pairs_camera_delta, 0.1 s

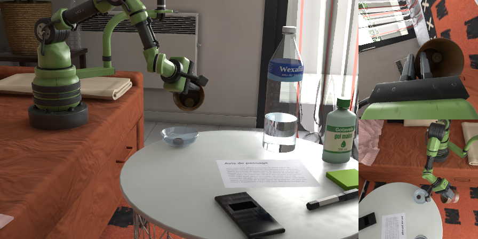R 41 -107 1273, 57 24 79, -22 97 -14, 13. Camera 870, 1 -95 -31

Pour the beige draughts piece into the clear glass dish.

position x=+0 y=+2 z=-3 rotation rx=+2.9 ry=+0.1 rz=-0.1 grip=-13
